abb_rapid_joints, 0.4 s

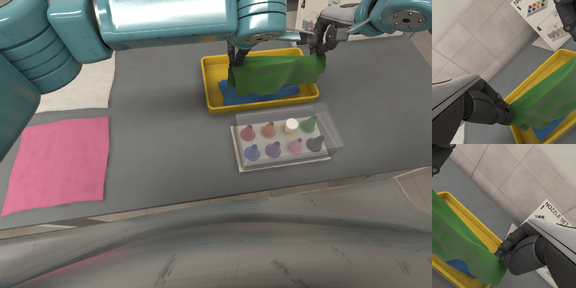R joints 69 72 -66 126 50 -70 57, 473 -303 188, 3 0 -100, 100 -1 3, 0, tips 11 51 120, 22 51 124, 4 62 124. L joints 89 -6 -89 87 44 -93 91, 476 -115 188, 3 0 -100, -100 1 -3, 0, tips 11 -46 125, 21 -44 123, 3 -57 126. Torso joints 333. Base. Head -9 66. Camera 118 -9 546, 40 -6 -91, -15 -99 0
T_ROB_R: MoveAbsJ [68.7,71.8,-66.0,125.9,50.1,-70.3,57.4], vmax, fine, tool0;
T_ROB_R: g_MoveTo 0.0;
T_ROB_R: Set_thumb [11.0,51.1,119.9];
T_ROB_R: Set_index [21.8,51.2,123.8];
T_ROB_R: Set_middle [3.7,62.5,124.2];
T_ROB_L: MoveAbsJ [89.0,-6.1,-89.1,87.2,44.1,-92.9,91.1], vmax, fine, tool0;
T_ROB_L: g_MoveTo 0.0;
T_ROB_L: Set_thumb [11.3,-45.5,124.5];
T_ROB_L: Set_index [21.0,-43.8,123.3];
T_ROB_L: Set_middle [3.0,-57.0,126.4];
Set_torso [333.4];
Set_base [0.0,0.0,0.0];
Set_head [-8.6,65.8];

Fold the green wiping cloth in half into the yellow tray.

T_ROB_R: MoveAbsJ [66.6,71.6,-66.8,126.2,47.0,-68.5,59.3], vmax, fine, tool0;
T_ROB_R: Set_thumb [18.3,70.1,109.5];
T_ROB_R: Set_index [19.7,36.9,116.8];
T_ROB_R: Set_middle [4.6,54.4,121.0];
T_ROB_L: MoveAbsJ [87.5,-5.7,-90.5,88.3,42.3,-92.5,92.4], vmax, fine, tool0;
T_ROB_L: Set_thumb [18.7,-79.5,107.8];
T_ROB_L: Set_index [17.9,-26.1,113.3];
T_ROB_L: Set_middle [4.7,-41.8,119.4];
Set_base [0.0,-0.1,0.0];
